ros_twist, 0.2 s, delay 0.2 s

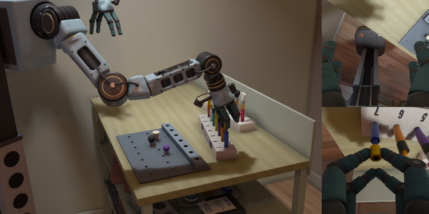R 383 -668 130, 28 -23 -93, 63 78 0, 8, tips 19 -11 130, 19 12 131, -19 5 130, -19 -4 130. L 405 -69 390, 0 0 -100, 0 -100 0, 112, tips 19 66 131, 19 -66 131, -19 -66 131, -19 66 131. Base. Camera -635 -1209 610, 72 60 -35, 62 -78 -5

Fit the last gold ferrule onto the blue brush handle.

right_twist: {linear: {x: -0.001, y: -0.004, z: -0.038}, angular: {x: 0.00, y: 0.00, z: 0.00}}
right_gripper: {position: 0.000}
right_thumb: {thumb_x: 0.000, thumb_y: 0.000, thumb_z: 0.000}
right_index: {index_x: 0.000, index_y: 0.000, index_z: 0.000}
right_middle: {middle_x: 0.000, middle_y: 0.000, middle_z: 0.000}
right_ring: {ring_x: 0.000, ring_y: 0.000, ring_z: 0.000}
left_twist: {linear: {x: 0.000, y: 0.000, z: 0.000}, angular: {x: 0.00, y: 0.00, z: 0.00}}
left_gripper: {position: 0.112}
left_thumb: {thumb_x: 0.000, thumb_y: 0.000, thumb_z: 0.000}
left_index: {index_x: 0.000, index_y: 0.000, index_z: 0.000}
left_middle: {middle_x: 0.000, middle_y: 0.000, middle_z: 0.000}
left_ring: {ring_x: 0.000, ring_y: 0.000, ring_z: 0.000}
cmd_vel: {linear: {x: 0.000, y: 0.000}, angular: {z: 0.00}}
